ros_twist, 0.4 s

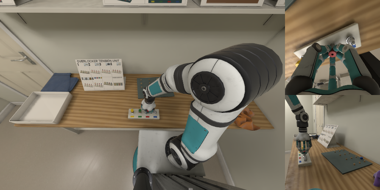R 349 162 76, 0 0 -100, -97 -23 0, 21, tips 0 -19 147, 17 -6 148, 11 15 147, -11 15 148, -17 -6 147. Camera 12 191 782, 57 3 -82, 5 -100 0

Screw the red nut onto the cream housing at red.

twist: {linear: {x: 0.000, y: 0.000, z: -0.001}, angular: {x: 0.00, y: 0.00, z: -1.92}}
gripper: {position: 0.003}
thumb: {thumb_x: 0.000, thumb_y: 0.037, thumb_z: -0.017}
index: {index_x: -0.039, index_y: 0.014, index_z: -0.024}
middle: {middle_x: -0.029, middle_y: -0.037, middle_z: -0.023}
ring: {ring_x: 0.025, ring_y: -0.037, ring_z: -0.024}
little: {little_x: 0.028, little_y: 0.008, little_z: -0.023}
